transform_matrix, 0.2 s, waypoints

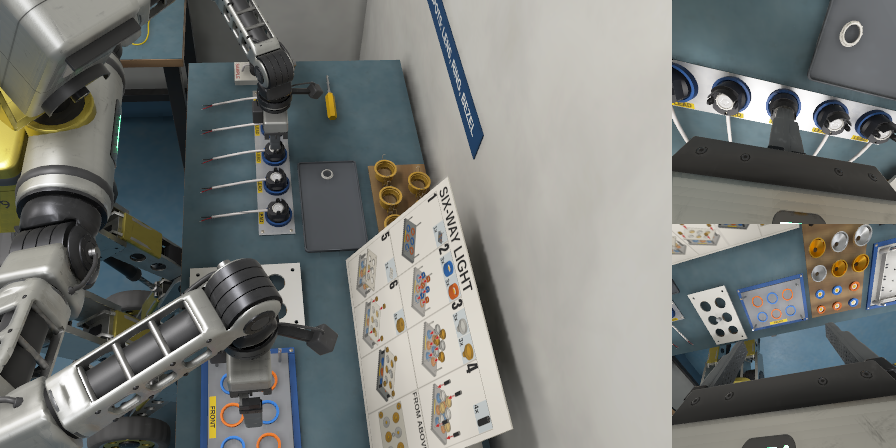R 300 -390 311, 0 0 -100, 0 -100 0, 110. L 364 218 50, 0 0 -100, -1 -100 0, 0. Base. Camera 318 -680 1081, 12 55 -83, 99 -11 7
right matrix: 1.000 0.000 0.001 0.300 0.000 -1.000 0.000 -0.390 0.001 0.000 -1.000 0.311; gripper: 0.110
left matrix: 1.000 -0.009 -0.001 0.364 -0.009 -1.000 0.000 0.218 -0.001 0.000 -1.000 0.050; gripper: 0.000
base: 0.000 0.000 0.000

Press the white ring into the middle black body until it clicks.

right matrix: 1.000 0.000 0.000 0.301 0.000 -1.000 0.000 -0.390 0.000 0.000 -1.000 0.311
left matrix: 1.000 -0.007 0.003 0.362 -0.007 -1.000 -0.002 0.218 0.003 0.002 -1.000 0.044
